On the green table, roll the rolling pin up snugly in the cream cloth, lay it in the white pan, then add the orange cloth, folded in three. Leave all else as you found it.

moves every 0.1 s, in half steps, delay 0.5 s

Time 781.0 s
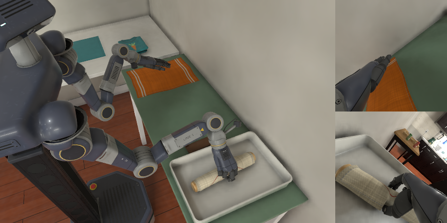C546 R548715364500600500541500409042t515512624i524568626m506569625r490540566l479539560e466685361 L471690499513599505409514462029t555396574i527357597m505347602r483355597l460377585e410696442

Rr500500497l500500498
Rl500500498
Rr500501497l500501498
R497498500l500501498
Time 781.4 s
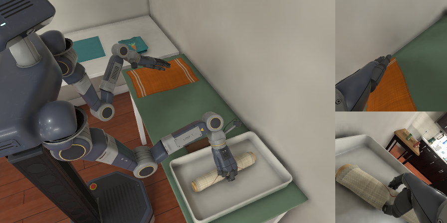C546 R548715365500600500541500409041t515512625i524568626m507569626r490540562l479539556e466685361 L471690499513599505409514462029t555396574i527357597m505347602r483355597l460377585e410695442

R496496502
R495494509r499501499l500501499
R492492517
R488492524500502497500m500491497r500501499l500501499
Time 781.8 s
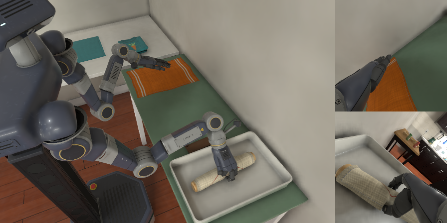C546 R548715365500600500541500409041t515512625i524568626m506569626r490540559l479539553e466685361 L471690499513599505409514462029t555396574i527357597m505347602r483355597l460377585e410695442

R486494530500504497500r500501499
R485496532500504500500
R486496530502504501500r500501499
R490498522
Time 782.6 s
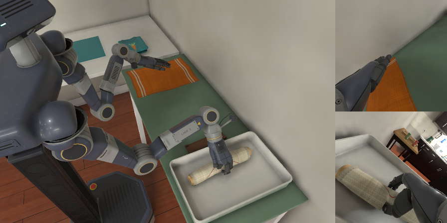C546 R545714372500600500538500408041t515513624i525568626m506570626r490542556l478542551e466684364 L471690499513599505409514462029t555396574i527357597m505347602r483355597l460377585e410696442

R497504500
hold
hold
R498500499500500500500
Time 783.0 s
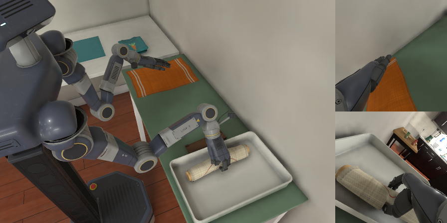C546 R544714376500600500537500407041t514513624i525568626m506570626r490543556l478542551e466684366 L471690499513599505409514462029t555396574i527357597m505347602r483355597l460377585e410695442

hold
hold
R498500499
R498498499
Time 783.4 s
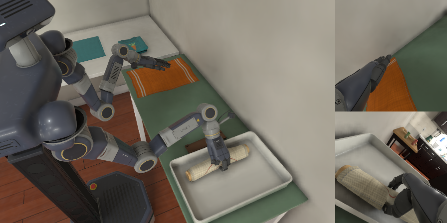C546 R544714376500600500537500407041t514513624i525568626m506570625r490543556l478542551e466683366 L471690499513599505409514462029t555396574i527357597m505347602r483355597l460377585e410695442

hold
R498500499
hold
R498498499
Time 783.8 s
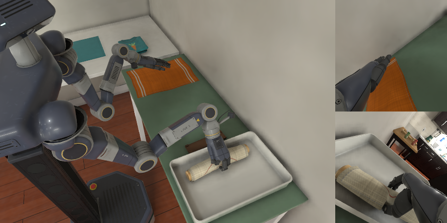C546 R544714376500600500537500407041t514513624i525568626m506570625r490543556l478542551e466683366 L471690499513599505409514462029t555396574i527357597m505347602r483355597l460377585e410696442

hold
hold
hold
hold
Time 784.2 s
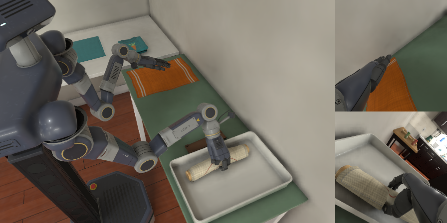C546 R544714376500600500537500407041t514513624i525568626m506570625r490543556l478542551e466683366 L471690499513599505409514462029t555396574i527357597m505347602r483355597l460377585e410695442

Rt501517498i499494498m500494498r500500501l500500501
Rt501508499i499503499m500503499r500499502l500500503
Rt501499500i499513500m500512500r500498505l501498507
Rt501496500i499515500m500514500r500498508l501498505
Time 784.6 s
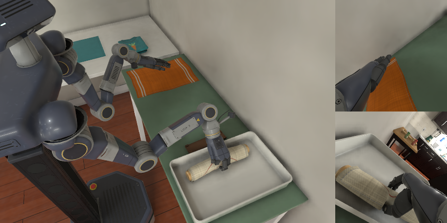C546 R544714376500600500537500407042t514513624i525568626m506570626r490543556l478542551e466683366 L471690499513599505409514462029t555396574i527357597m505347602r483355597l460377585e410696442

Rt500493500i500512500m500511500r500499507l500499503
Rt500496500i500505500m500505500l500500502
Ri500501500r500500502
Rl500500502
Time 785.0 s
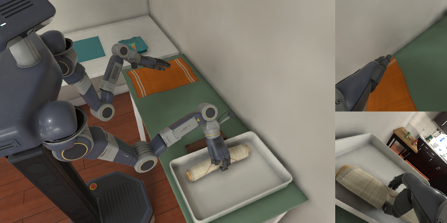C546 R544714376500600500537500407042t515515624i524571625m507572625r490542557l478541553e466683366 L471690499513599505409514462029t555396574i527357597m505347602r483355597l460377585e410696442

R498496499r500500501
R497490500
R496472499l501499501
R498452499
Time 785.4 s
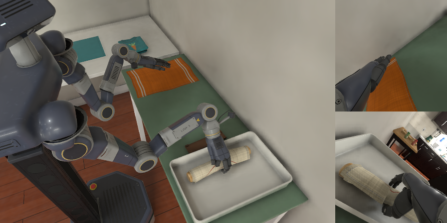C546 R544714376500600500537500407061t515509624i524585626m507585625r490540565l478540558e466683366 L471690499513599505409514462029t555396574i527357597m505347602r483355597l460377585e410695442

R498440499
R498438499
R498448499
R498464499
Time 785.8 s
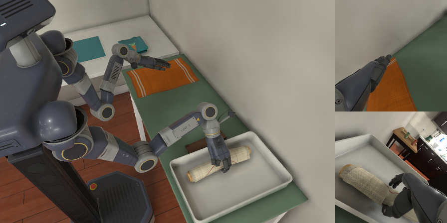C546 R544712376500600500537500407061t515509624i524585626m507585625r490540566l478540559e466683366 L471690499513599505409514462029t555396574i527357597m505347602r483355597l460377585e410696442

R498480499
R498492499
hold
hold
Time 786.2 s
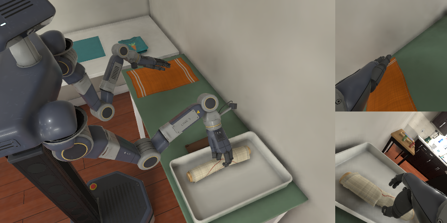C546 R544700376500600500537500407061t515509624i524585626m507585625r490540566l479539560e469681367 L471690499513599505409514462029t555396574i527357597m505347602r483355597l460377585e410696442

Lt501501500
Lt511509506i499505506m500503503r500501501
Lt523535522i497517516m500514512r501507507l501502502
Lt512565540i496527522m499529519r502516513l504506507
Lt477586544i496526518m499532517r504528519l508512512
Lt444582529i497517510m500532511l509513512
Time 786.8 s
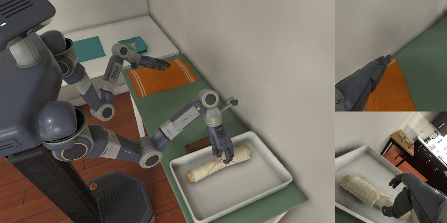C546 R544696376500600500537500407061t515509624i524585626m507585625r490540566l479539560e471679368 L471690499513599505409514462029t555396574i527357597m505347602r483355597l460377585e410696442

Lt451553511i498513506m500519505r502516508l507509508
Lt472529498i499507503m500510502r501512505l504506504
Lt490512497l502504503
Lt492505498
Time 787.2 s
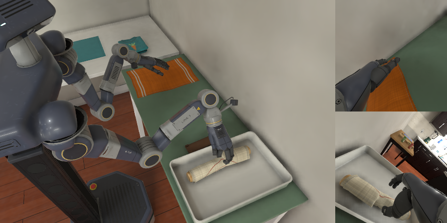C546 R544696376500600500537500407061t515509624i524585626m507585625r490540566l479539560e471679368 L471690499513599505409514462045t576427595i524372612m504362614r484363605l461379588e410696442

Rt500497500i500504500m500501500r500499501
Rt500491501i499511501m499507501r499499515l501498506
Rt500484500i498517500m498515501r498512541l500502528 Lt499500500
Rt500483498i498516498m498518499r496548553l496528546
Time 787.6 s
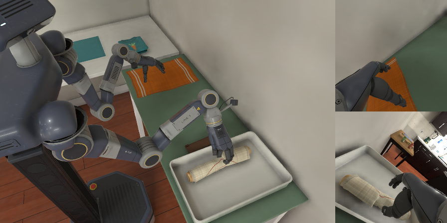C546 R544696376500600500537500407061t515509624i524585626m507585625r490540566l479539560e471679368 L471690499513599505409514462096t523507625i521393624m504393625r487388619l471394601e410696442

Rt500488498m498514499r498560538l492557538
Rr499552513l493558515
hold
Rr500511498l500514495
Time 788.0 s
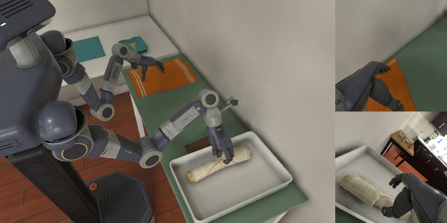C546 R544696376500600500537500407068t515506625i523590626m506587626r490539570l479538561e471679368 L471690499513599505409514462096t515512623i521394624m504393625r487393622l472395602e410696442

R497498500500498500500t500509501i500496500m500495499r500496499l501492503 Lt500490502i500505502m500505500r500505500l500504502
R493498502500494500500t500511501i500489500m500488499r500489500l501491504 L501498493499500502500t500483501i500512501m500512500r500512500l500509505
R488496506500488500500t500515501m500488500r500488500l500489503 L503498487t500485501m500512500r500512500
R481494511500478500500t500513500i500493498m500487500r500488500l500488501 L506498477500500503500t500490500i500511500m500512500r500512500l501506503
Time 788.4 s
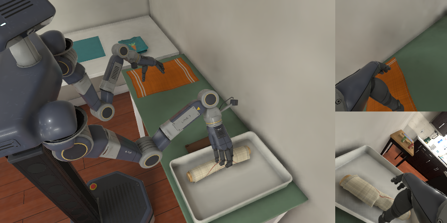C546 R544696376500600500537500407096t515488623i521603625m504605626r487596623l473588609e471679368 L471690499513599505409514462096t515512623i521394624m504393625r487393622l472395602e410696442

R475494516500472500500t500513500i500492499m500487500r500488500l500489500 L507498469t500488500i500511500m500512500r500512500l501509503
R471494520500468500500t500513500i500487500m500488500r500488500l500489500 L509498466499502502500t500488500i500512500m500512500r500512500l501511503
R470494522500464500500t500512500i500487500m500488500r500488500l500497500 L510498465499502502500t500488500i500511500m500512500r500512500l500510502
R469494519500464500500t500510500i500488500m500488500r500489500l500497500 L510498465499500504500t500490500i500511500m500512500r500512500l500513500
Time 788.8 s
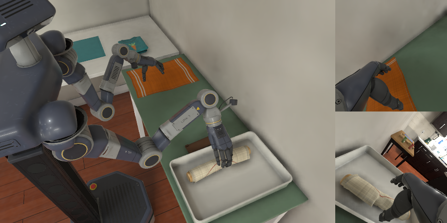C546 R543696376500600500539500408089t515495624i521597627m504600625r487599622l473591609e470680368 L471690499513599505409514462089t515503625i521400626m504399625r487399622l472399604e410695442

R469494519500466500500t500503500i500498500m500499500r500495500l500502500 L510498465t500501500i500501500m500501500r500505500l500507500
R469494519500466500500t501518496i499490499m500496499r500496500l500498500 L510498465499502502500t501489498i500507499m500503499r500505500l500507499
R469492519500466500500t500501500i500499500m500499500 L510498465497502503500t500498500i500505500m500505500r500504500l500502500
R471492520502466501500t501514497i500491499m500493499 L510498465t500497500m500505500l500503500
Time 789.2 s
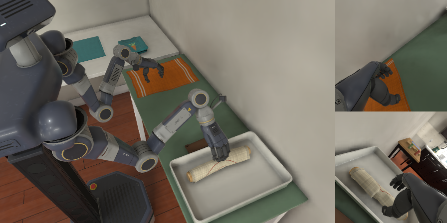C546 R538695380500600500557500418058t515511624i521585625m504584625r487583622l473577609e466684366 L473690493511599505408512462058t515488625i521415626m504415625r487415622l473411609e408696441

R471494520502464501500t499494502i500501501m500498501 L510498465500500503500i501500500m500501500
R469494519500464500500t500507499i500495500m500499500 L510498465500500503500t501484496i500508498m500503499
R469492519500466500500t499492502i500503501m500500501 L510498465497502503500t500501500i500501500m500502500
R469494519500466500500i500502500 L510498465497502503500
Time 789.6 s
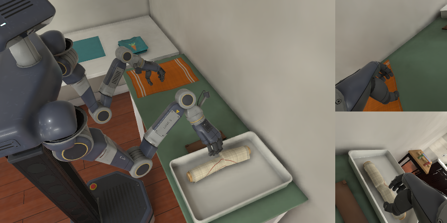C546 R532694384500600500577500436038t515523624i521574625m504576625r487574622l473576610e460688363 L476690485509600504408510463043t515481624i521423625m504422625r487425622l473423609e407696439

R471494520500466500500t500493501 L510498465t499509502
R471494520500466500500 L510498465500500503500
R469492519500464500500 L510498465499500504500
R469492519502464501500 L512498463497502503500
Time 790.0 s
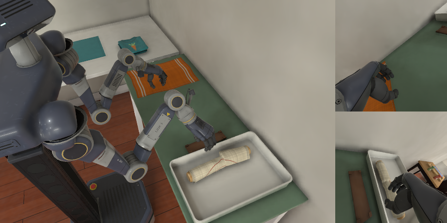C546 R525693389500600500591500459028t515528624i521569625m504572625r487572622l473574610e455691360 L478690478507600503408507463031t515474624i521429625m504427625r487429622l473426609e407696438

R469494519502466501500 L510498465
R470494522501466498500 L510498465499502502500
R470492522501466498500 L511498468499500504500
R471494517500466500500 L511498468
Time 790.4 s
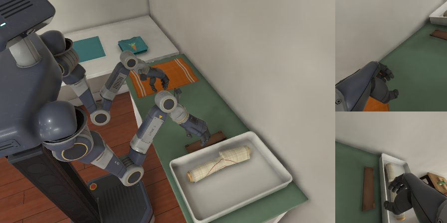C546 R519691393500600500599500485034t515522625i521571625m504571625r487572622l473574610e451693358 L481690470504600502407505463034t515478625i521429625m504429625r487429622l473426609e408696437

R475494516500470500500 L509498469499500502500
R480496512500478500500 L506498477
R485498509500486500500 L501498486499502502500
L499498494
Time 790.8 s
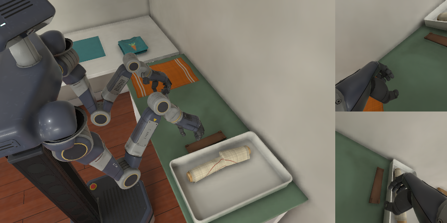C546 R513690398500600500599500512034t515522625i521571625m504571625r487572622l473574610e448694355 L484690462502600501407502464034t515478625i521429625m504429625r487429622l473426609e409695435

hold
hold
hold
hold
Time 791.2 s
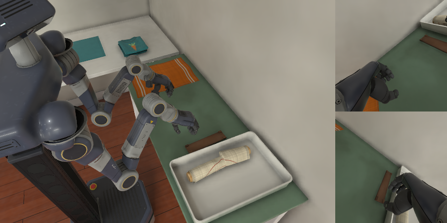C546 R507689401501600500594499534034t515522625i521571625m504571625r487572622l473574610e447695354 L486689456500600500407500464034t515478625i521429625m504429625r487429622l473426609e411694434

B500501500
B499505500
B498513500
B497523500
R495496506 B496532501
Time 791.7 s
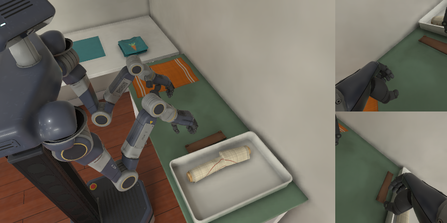C546 R507689402500600500593499536034t515522625i521571625m504571625r487572622l473574610e446695354 L486689455499600500406499465034t515478625i521429625m504429625r487429622l473426609e412694434

L495500506 B495540501
B494547500
B493553500
B493558501
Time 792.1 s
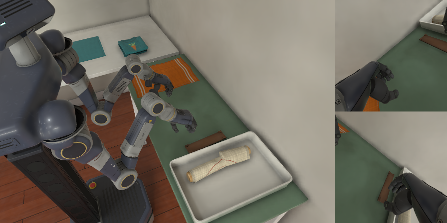C546 R505689404500600501593500536034t515522625i521571625m504571625r487572622l473574610e445695356 L485689458499600500406499465034t515478625i521429625m504429625r487429622l473426609e410694436

B492562501
B492565501
B491567501
B491567501
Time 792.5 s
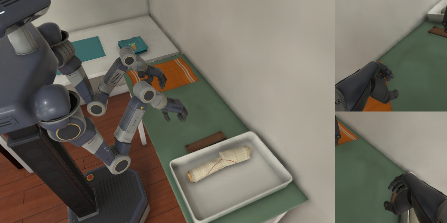C546 R496689422500600500593500536034t515522625i521571625m504571625r487572622l473574610e437695372 L476689475499600500407499464034t515478625i521429625m504429625r487429622l473426609e402694451

B492566501
B492565500
B492562500
B493557501
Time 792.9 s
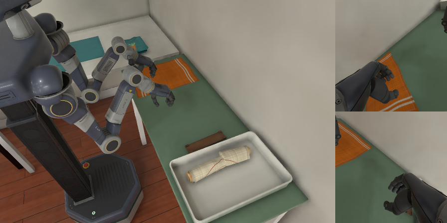C546 R482689447500600500593499536034t515522625i521571625m504571625r487572622l473574610e424695396 L462689500500600500407500464034t515478625i521429625m504429625r487429622l473426609e389694475

B493551501
B494544500
B495537500
B496529501
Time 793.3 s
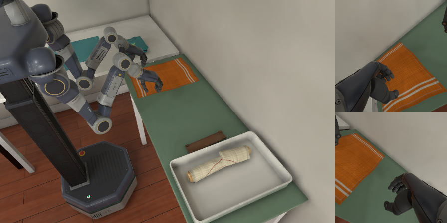C546 R468689473500600500593500536034t515522625i521571625m504571625r487572622l473574610e410695422 L448689527500600500407499464034t515478625i521429625m504429625r487429622l473426609e375694502

B497521500
B499512500
hold
hold
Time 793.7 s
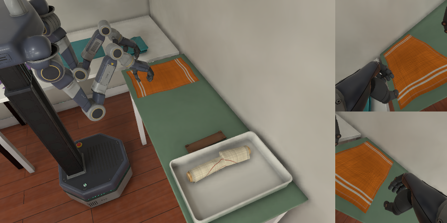C546 R457689493501600500593499536034t515522625i521571625m504571625r487572622l473574610e399695443 L437689546500600500407500464034t515478625i521429625m504429625r487429622l473426609e363694522

hold
hold
hold
hold
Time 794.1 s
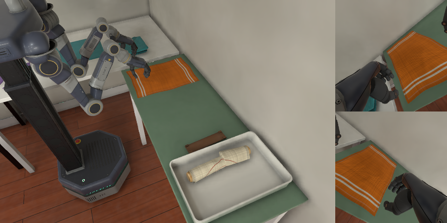C546 R453689500501600500593499537034t515522625i521571625m504571625r487572622l473574610e394695452 L433689553500600500407500464034t515478625i521429625m504429625r487429622l473426609e359694531

hold
hold
R506508502 L507508501
R515520507500502500500 L520520503
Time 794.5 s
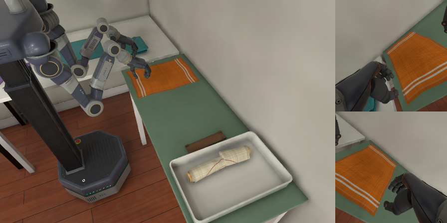C546 R454689500500600500593500537034t515522625i521571625m504571625r487572622l473574610e394695452 L433689553500600500407500464034t515478625i521429625m504429625r487429622l473426609e359694531

R528538513 L537538509500502500500
R542552518500504500500 L550550512500504500500
R548560520500504500500 L557558512501504498500
R549560522500504500500 L558558514
